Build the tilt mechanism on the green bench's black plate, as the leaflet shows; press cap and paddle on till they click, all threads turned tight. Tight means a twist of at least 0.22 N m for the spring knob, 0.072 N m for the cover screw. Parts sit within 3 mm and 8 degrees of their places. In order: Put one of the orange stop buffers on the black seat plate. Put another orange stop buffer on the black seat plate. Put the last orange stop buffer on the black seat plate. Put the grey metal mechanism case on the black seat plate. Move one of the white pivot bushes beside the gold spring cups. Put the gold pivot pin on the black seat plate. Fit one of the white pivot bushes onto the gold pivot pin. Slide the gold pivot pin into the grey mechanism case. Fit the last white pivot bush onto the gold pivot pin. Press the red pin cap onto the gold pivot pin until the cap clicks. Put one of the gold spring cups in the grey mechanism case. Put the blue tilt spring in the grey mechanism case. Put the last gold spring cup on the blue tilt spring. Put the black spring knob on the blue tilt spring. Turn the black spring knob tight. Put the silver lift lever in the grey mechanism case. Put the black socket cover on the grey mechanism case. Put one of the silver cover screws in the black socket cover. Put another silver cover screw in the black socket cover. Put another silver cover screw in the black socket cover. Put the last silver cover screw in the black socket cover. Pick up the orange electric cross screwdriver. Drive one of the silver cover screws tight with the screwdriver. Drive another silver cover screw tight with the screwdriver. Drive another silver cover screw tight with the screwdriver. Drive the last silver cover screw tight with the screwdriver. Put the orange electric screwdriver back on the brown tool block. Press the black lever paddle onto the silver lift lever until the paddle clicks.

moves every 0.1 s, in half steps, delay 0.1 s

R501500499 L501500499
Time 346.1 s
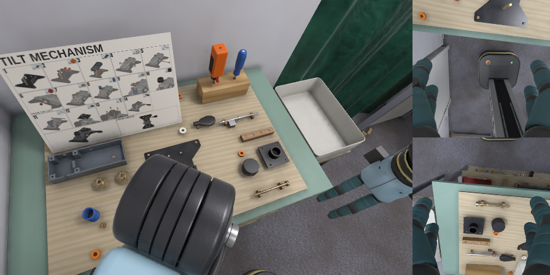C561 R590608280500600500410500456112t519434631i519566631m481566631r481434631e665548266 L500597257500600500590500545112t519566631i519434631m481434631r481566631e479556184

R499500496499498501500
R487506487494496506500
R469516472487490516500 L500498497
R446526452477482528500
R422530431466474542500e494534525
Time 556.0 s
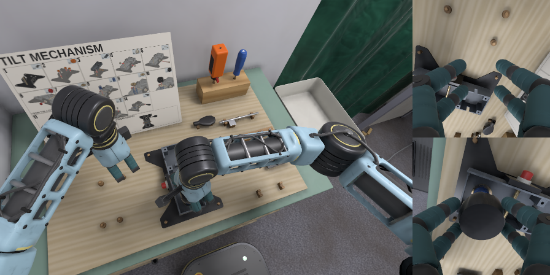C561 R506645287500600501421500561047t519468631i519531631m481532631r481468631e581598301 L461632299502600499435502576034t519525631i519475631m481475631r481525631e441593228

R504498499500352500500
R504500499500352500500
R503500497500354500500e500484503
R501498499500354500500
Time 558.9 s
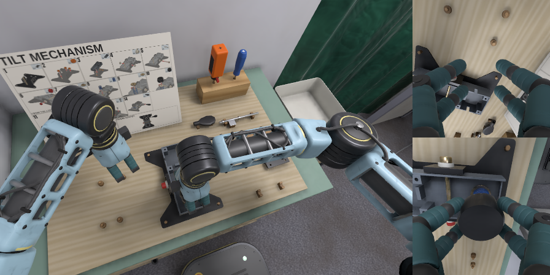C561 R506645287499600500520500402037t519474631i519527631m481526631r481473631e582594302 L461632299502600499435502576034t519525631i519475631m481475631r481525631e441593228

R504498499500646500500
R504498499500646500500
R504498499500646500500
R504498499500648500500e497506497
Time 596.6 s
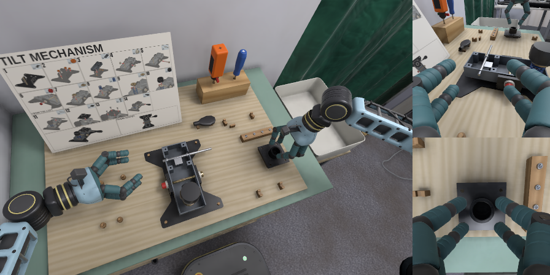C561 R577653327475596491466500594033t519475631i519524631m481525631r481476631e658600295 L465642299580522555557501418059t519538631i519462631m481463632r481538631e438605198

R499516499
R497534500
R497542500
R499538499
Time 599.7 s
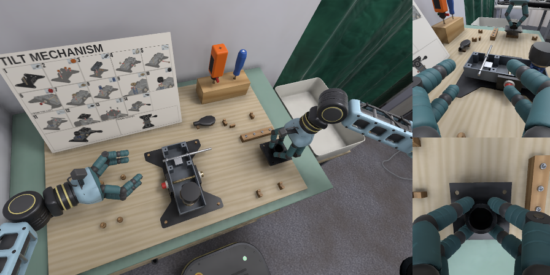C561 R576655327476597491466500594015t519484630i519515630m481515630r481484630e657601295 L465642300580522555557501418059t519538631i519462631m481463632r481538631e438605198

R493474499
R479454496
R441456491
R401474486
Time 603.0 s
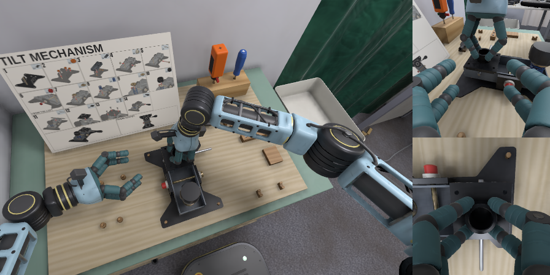C561 R495653318479598492467500594015t519484630i519516630m481515630r481484630e580600300 L465642299580522555557501418059t519538631i519462631m481463632r481538631e438605198

Rt500498500i500502500m500502500r500498500
Rt500496500i500504500m500504500r500496500
Rt500494500i500505500m500505500r500494500
Rt500493501i500507501m500507501r500493501
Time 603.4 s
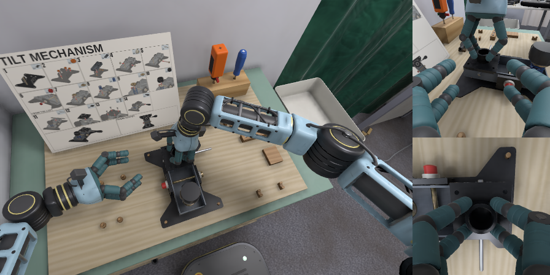C561 R495653318479598492467500594023t519480630i519520630m481519630r481480630e580600300 L465642299580522555557501418059t519538631i519462631m481463632r481538631e438605198

Ri500505501m500505501
Rt499498501r500497501
hold
hold
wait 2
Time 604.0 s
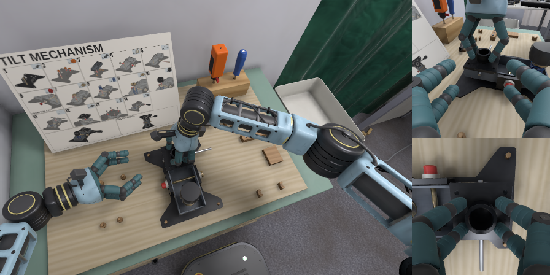C561 R495653318479598492467500594032t518476631i519524631m481524631r481476631e580600300 L465642299580522555557501418059t519538631i519462631m481463632r481538631e438605198

R504498499
hold
hold
hold
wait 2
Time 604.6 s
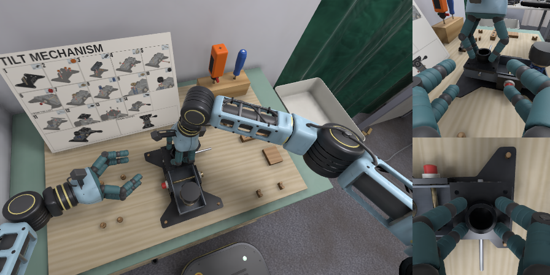C561 R495653318479598492467500594032t518476631i519524631m481524631r481475631e580600300 L465642299580522555557501418059t519538631i519462631m481463632r481538631e438605198

R504478499
R504456499
R504444499
R503448497
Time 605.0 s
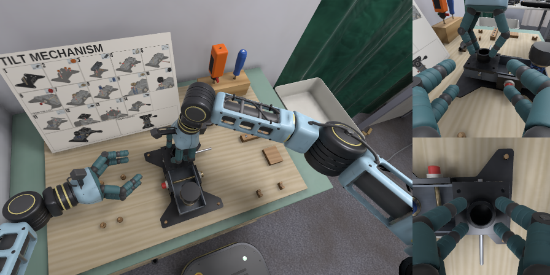C561 R495647318479598492467500594032t518476631i519524631m481524631r481475631e580598301 L465642299580522555557501418059t519538631i519462631m481463632r481538631e438605198

R503464497
hold
hold
R503498500
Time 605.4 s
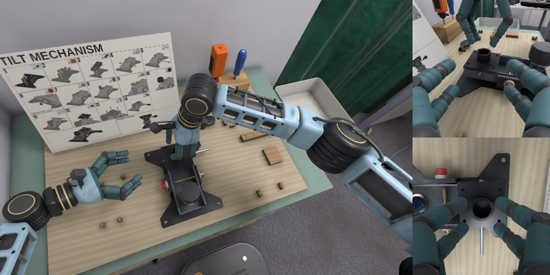C561 R495643318479598492467500594032t518476631i519524631m481524631r481475631e580596301 L465642299580522555557501418059t519538631i519462631m481463632r481538631e438605198

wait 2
Rt500499500m500501500
Rt500494502i500506502m500507502r500494502
Rt500480503i500520503m500520503r500481503
Rt500468502i500533502m500533502r500467502
Rt500468498i500535498m500534498r500465498
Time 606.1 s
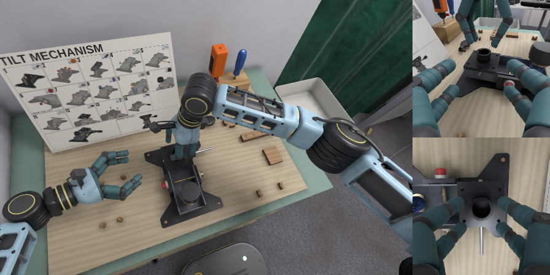C561 R495643318479598492467500594056t518463634i519535634m481535633r481465634e580596301 L465642299580522555557501418059t519538631i519462631m481463632r481538631e438605198

Rt500477497i500525497m500525497
Ri500514497
hold
hold
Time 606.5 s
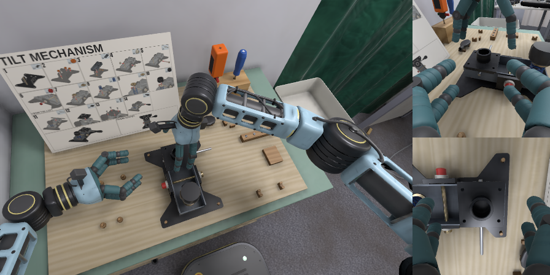C561 R495643318479598492467500594112t518434632i519565632m481564631r481436632e580596301 L465642299580522555557501418059t519538631i519462631m481463632r481538631e438605198

R530504510501512501500t500506500i500495500m500494500r500505500
R557510523503524500500t500512500i500488500m500488500r500512500
R590518537504536501500
R610524545504544501500t500510499i500490499m500489499r500510499e615522535
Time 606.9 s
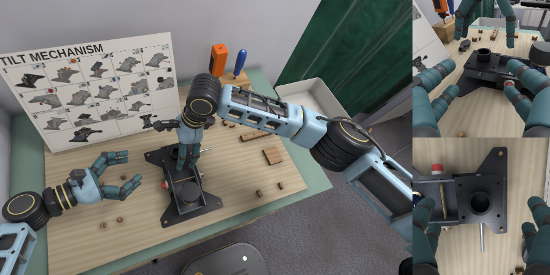C561 R503644322478598497478499598096t518444632i519556632m481556632r481444632e589598305 L465642299580522555557501418059t519538631i519462631m481463632r481538631e438605198

R623526552504550504500t500510499i500490499m500489499r500510499e626522530
R627528554504554504500t500510498i500489498m500489496r500511497e629520519
R629528555504554507500t500511490i500488491m500488489r500512490e626522507
R630528557504554507500t500515484i500485485m500482482r500516484e622518497
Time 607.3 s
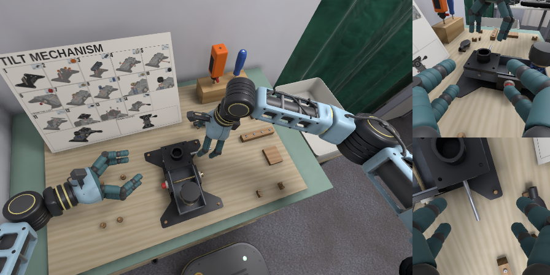C561 R521649331476597506506496600074t518455630i519546630m481544629r481455630e612602309 L465642299580522555557501418059t519538631i519462631m481463632r481538631e438605198

R630528557503552508500t500515483i500484483m500485484r500515483e616514489
R630528557503552508500t501512488i500488487m500489488r500512487e613510480
R629530555503552511500t500509493i500491491m500492493r500509492e610508472
R629528555504552513500t500509497i500492495m500492496r500508496
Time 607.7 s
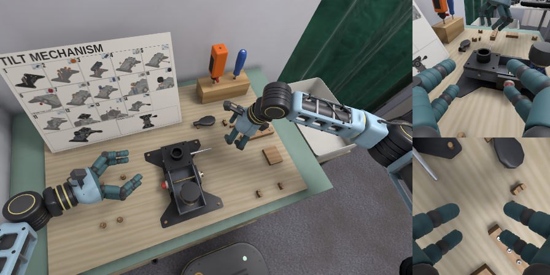C561 R544654341474595516537495593039t519473612i519528613m481527612r481472612e633604306 L465642299580522555557501418059t519538631i519462631m481463632r481538631e438605198

R624528554503550514500t500510498i500491497m500491498r500509498
R617526550503548514500t500506499i500491499r500509499
R599522543501540513500t500506499i500494499m500494499r500506499
R576516531501530510500t500503500i500495500m500495500r500505500
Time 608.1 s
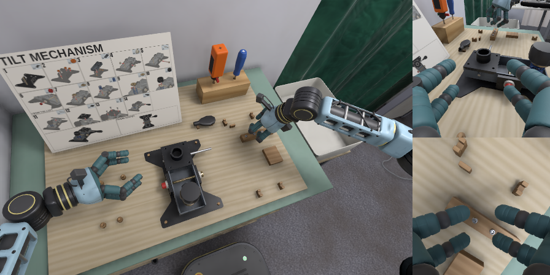C561 R565659351472592526564498577020t518483609i519519610m481518609r481482610e649605299 L465642299580522555557501418059t519538631i519462631m481463632r481538631e438605198

R547510518501518504500t500503499i500496498m500496498r500504498
R521504507501508501500t500501500i500499500m500499500r500501500
Ri500499500m500499500r500501500
hold
